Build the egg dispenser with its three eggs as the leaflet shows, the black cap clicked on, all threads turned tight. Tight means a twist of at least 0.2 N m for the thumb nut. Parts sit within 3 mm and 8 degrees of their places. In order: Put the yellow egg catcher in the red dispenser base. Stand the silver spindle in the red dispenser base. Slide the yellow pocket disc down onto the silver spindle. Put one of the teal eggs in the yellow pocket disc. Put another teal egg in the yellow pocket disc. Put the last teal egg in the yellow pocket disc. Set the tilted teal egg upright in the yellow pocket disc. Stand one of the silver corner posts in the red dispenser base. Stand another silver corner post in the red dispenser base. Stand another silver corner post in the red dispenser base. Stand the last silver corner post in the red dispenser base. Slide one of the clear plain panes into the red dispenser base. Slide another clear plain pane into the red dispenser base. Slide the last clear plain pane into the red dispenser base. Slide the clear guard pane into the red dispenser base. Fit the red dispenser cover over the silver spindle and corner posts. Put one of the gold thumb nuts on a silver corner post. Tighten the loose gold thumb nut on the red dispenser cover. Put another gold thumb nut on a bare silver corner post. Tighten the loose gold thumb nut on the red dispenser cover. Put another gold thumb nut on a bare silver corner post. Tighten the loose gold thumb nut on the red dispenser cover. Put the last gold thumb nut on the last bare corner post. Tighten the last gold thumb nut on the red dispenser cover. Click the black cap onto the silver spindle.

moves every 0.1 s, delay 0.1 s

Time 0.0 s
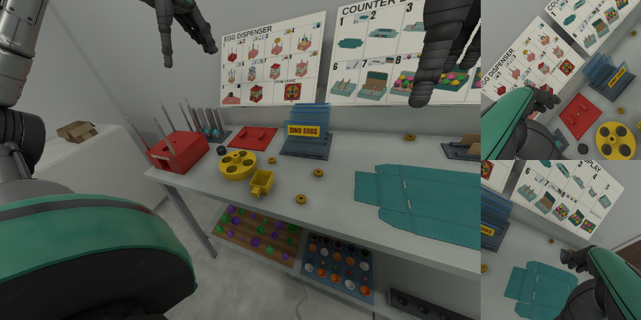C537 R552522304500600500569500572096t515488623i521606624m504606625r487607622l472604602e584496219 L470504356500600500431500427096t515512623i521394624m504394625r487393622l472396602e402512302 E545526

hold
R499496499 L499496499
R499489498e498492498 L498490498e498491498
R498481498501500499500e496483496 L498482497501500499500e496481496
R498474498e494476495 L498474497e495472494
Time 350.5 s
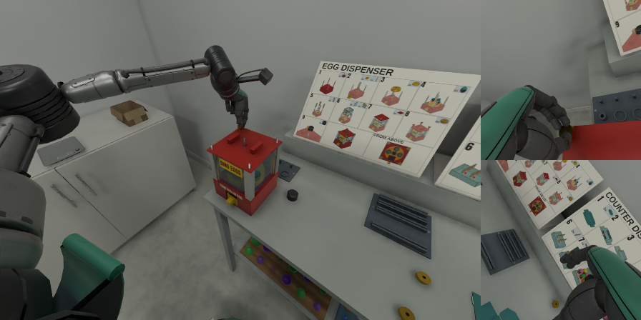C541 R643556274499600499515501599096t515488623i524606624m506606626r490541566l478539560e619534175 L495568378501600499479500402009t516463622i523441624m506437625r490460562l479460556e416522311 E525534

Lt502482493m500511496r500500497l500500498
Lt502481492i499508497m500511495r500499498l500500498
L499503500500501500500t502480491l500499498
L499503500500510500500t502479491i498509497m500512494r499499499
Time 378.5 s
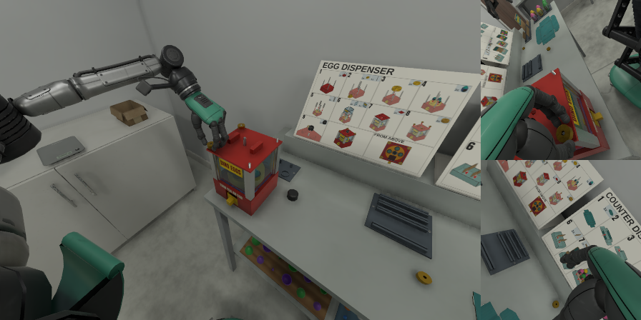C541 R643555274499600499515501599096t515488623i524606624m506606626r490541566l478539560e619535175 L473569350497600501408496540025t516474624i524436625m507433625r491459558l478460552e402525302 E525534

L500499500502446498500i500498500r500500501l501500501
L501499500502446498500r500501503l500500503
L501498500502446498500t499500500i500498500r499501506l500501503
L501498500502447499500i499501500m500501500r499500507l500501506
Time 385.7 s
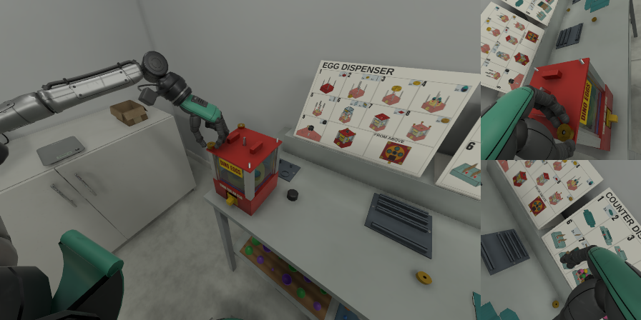C541 R643555274499600499515501599096t515488623i524606624m506606626r490541566l478539560e619536175 L473569350497600501400497499024t516473624i524436624m506434625r490457556l478458551e393528294 E525534

L501499500502447499500t500501500
L501499500502448499500t499496500i500501501m500503501r500503510l501503509
L501499500502447500500t499500500i500502501e501496502
L500500500502445500500i500503501m500504500
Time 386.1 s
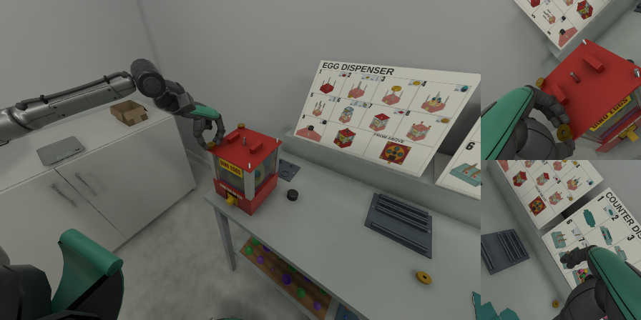C541 R643555274499600499515501599096t515488623i524606624m506606626r490541566l478539560e619536175 L474569350498600500435499424022t516472624i524436625m506434625r490459561l479460555e388531287 E525534

Re500500499 L500499501503445500500t500496499i500500499m500502499l500500502e517484521
L499500501502462500500t501490498i499502499m500504498r500500498l500500498
L500499500501502501500t501486496i499505498m500507497r500500497l501500497
L500499499500537501500
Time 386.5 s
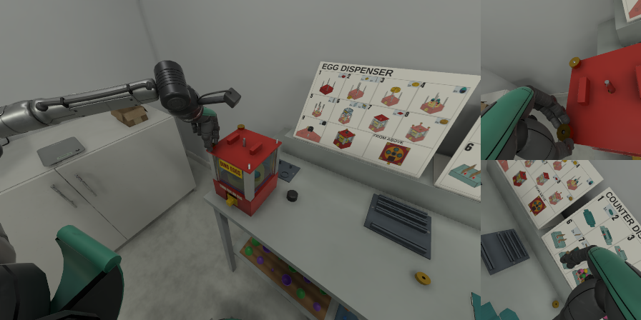C540 R643556274499600499515502599096t515488623i524606624m506606626r490541566l478539560e618536175 L474570351499600500490500400020t515471624i524437625m506435625r490460564l479461558e393527293 E525534

L499499499499551501500t501486496m500507497r500500497l501499497
L499499500499553500500i499505498r500500497
L500499500499553500500i499506498l500500498
L500499500499553500500r500500497l500500498
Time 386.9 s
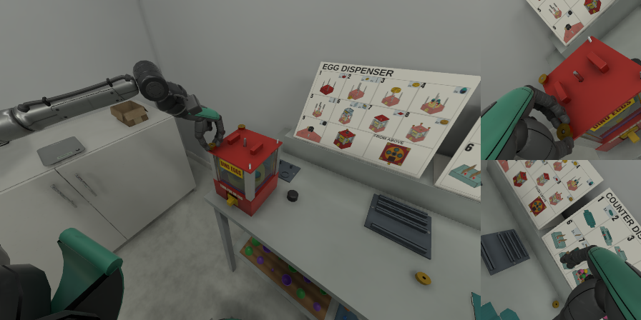C540 R643556275499600499515501599096t515488623i524606624m506606626r490541566l478539560e619536175 L474570350497600500434498425018t516469624i524437625m506435625r490460561l479460555e389531287 E525534

L500499500499553500500
Re501500500 L500499500499554500500i499505499r500499497l500499498e519488522
L501500499499554500500
L501499499499554501500
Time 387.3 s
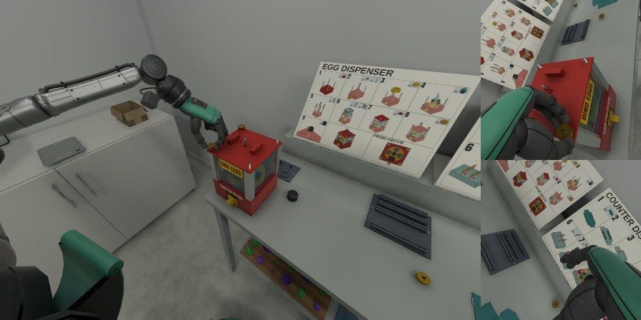C540 R643556275499600499515501599096t515488623i524606624m506606626r490541566l478539560e619536175 L473569351498600501400498503018t516470624i524437625m506436625r490459558l479460553e393529292 E525534

L501500499498555501500m500506498r499499499l500499499
L501500499498555502500e541489532
L501499498498555502500
L501499498498555502500t499491498i500503499m500503499
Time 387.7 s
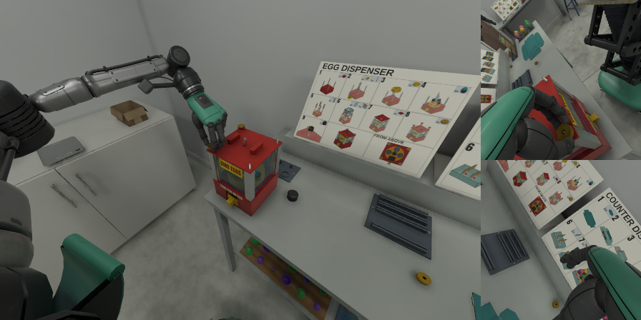C541 R643556274499600499515502599096t515488623i524606624m506606626r490541566l478539560e619536175 L473569350499600502431498573018t516470624i524438625m506436625r490458556l478459552e407525305 E525534

L501499498498555502500t500498500i500501500m500501500e541494519
L501499498499548502500t499500500i500499500m500499500
L500499498499529502500t499500500i500498500m500498500
Lt499501499i500497500m500497500
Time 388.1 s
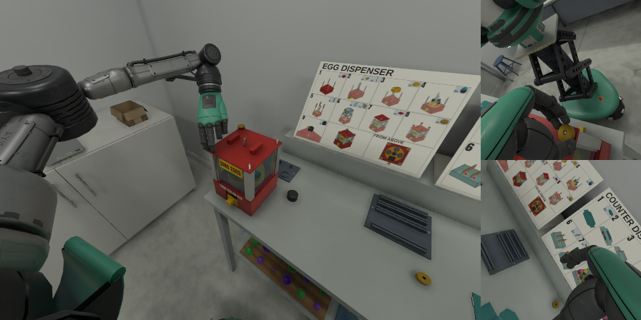C541 R643556274499600499515501599096t515488623i524606624m506606626r490541566l478539560e619536175 L473569350500600501496499600021t517473625i524437625m506436625r490458556l478459552e422523313 E525534

hold
hold
hold
Lt499498500
